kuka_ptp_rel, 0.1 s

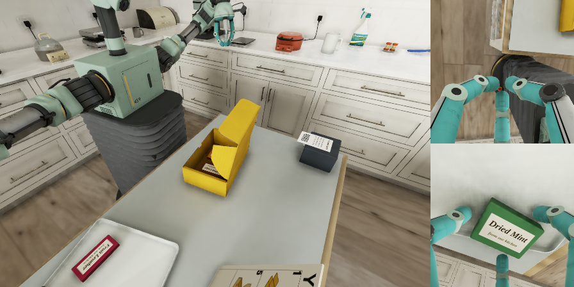R joints 119 78 -125 61 -124 115 -141, 358 -694 40, -14 -2 -99, -11 -99 4, 83, tips 0 -50 147, 43 25 146, -43 25 146. L joints 149 65 -101 108 -102 135 -59, 343 327 334, 18 -18 -97, 47 -85 25, 10, tips 0 13 146, 11 -7 146, -11 -7 146. Torso joints 227. Base. Camera 726 -570 555, -34 69 -64, 90 44 -1

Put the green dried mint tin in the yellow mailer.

R: GRIP(64.9)
R: SET_thumb({thumb_x 0.0, thumb_y 8.0, thumb_z 0.0})
R: SET_index({index_x -6.0, index_y -4.0, index_z 0.0})
R: SET_middle({middle_x 6.0, middle_y -4.0, middle_z 0.0})
